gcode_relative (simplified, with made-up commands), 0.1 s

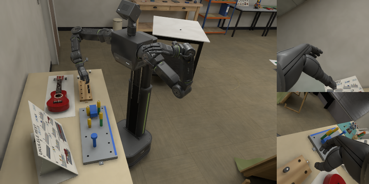R 348 -168 998, 0 0 -100, 14 99 0, 34, tips 12 16 105, 20 62 105, 5 62 105, -9 34 55, -18 33 50. L 312 382 1432, 56 -64 -53, -66 4 -75, 81, tips 13 10 103, 18 -89 104, 3 -90 105, -11 -90 102, -24 -88 86. Base. Camera 1039 948 1844, -62 -52 -58, -69 72 9

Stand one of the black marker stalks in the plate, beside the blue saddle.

T1 G91 G1 X-11.6 Y-19.9 Z-3.4 A0.3 B-0.3 C0.8 S33.9
